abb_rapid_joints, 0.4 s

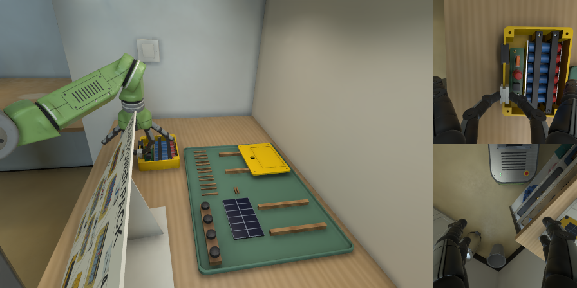R joints -20 -43 87 74 105 165 35, 377 -90 946, 0 0 -100, 0 100 0, 126, tips 18 -74 147, 18 74 147, -18 74 147, -18 -74 147. L joints 89 -40 66 81 125 126 -84, 43 530 852, -17 12 -98, 62 79 -2, 126, tips 18 102 130, 18 -104 128, -18 -13 146, -18 13 146. Torso joints 718. Base. Camera 628 169 1237, -53 69 -49, 78 63 5
T_ROB_R: MoveAbsJ [-19.6,-42.7,86.9,74.0,105.2,164.6,34.8], vmax, fine, tool0;
T_ROB_R: g_MoveTo 126.1;
T_ROB_R: Set_thumb [18.4,-73.8,146.7];
T_ROB_R: Set_index [18.4,73.6,146.7];
T_ROB_R: Set_middle [-18.4,73.6,146.7];
T_ROB_R: Set_ring [-18.4,-73.6,146.7];
T_ROB_L: MoveAbsJ [88.8,-39.6,66.2,80.9,125.4,125.6,-83.8], vmax, fine, tool0;
T_ROB_L: g_MoveTo 126.1;
T_ROB_L: Set_thumb [18.5,102.2,129.5];
T_ROB_L: Set_index [18.4,-103.7,128.2];
T_ROB_L: Set_middle [-18.4,-13.2,146.4];
T_ROB_L: Set_ring [-18.4,13.4,146.4];
Set_torso [718.0];
Set_base [0.0,0.0,0.0];

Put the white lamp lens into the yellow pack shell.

T_ROB_L: MoveAbsJ [88.8,-39.2,64.9,81.0,126.2,124.3,-82.9], vmax, fine, tool0;
T_ROB_L: Set_index [18.4,-103.7,128.3];
T_ROB_L: Set_middle [-18.4,6.0,137.7];
T_ROB_L: Set_ring [-18.4,-5.9,137.7];
Set_base [-0.1,0.0,0.0];
